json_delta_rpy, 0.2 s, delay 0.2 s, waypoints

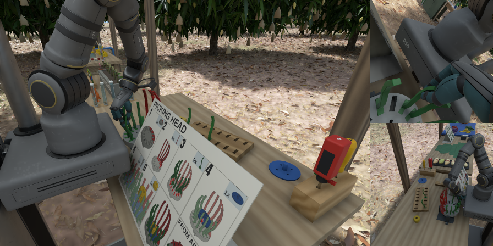R 209 84 158, 3 -2 -100, -94 -35 -3, 0, tips 13 29 105, 15 44 106, 6 38 53. Base. Camera 89 -560 479, 44 77 -46, 87 -49 0

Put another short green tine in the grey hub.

{"arm": {"position": {"x": 0.4, "y": -0.2, "z": 2.8}, "grip": 0.01, "thumb": {"thumb_x": -0.2, "thumb_y": -2.7, "thumb_z": 0.2}, "index": {"index_x": -0.3, "index_y": 2.5, "index_z": 0.1}, "middle": {"middle_x": 0.0, "middle_y": -1.1, "middle_z": 1.4}}, "base": {"forward": 0.0, "left": -0.1, "turn_left": 0.0}}
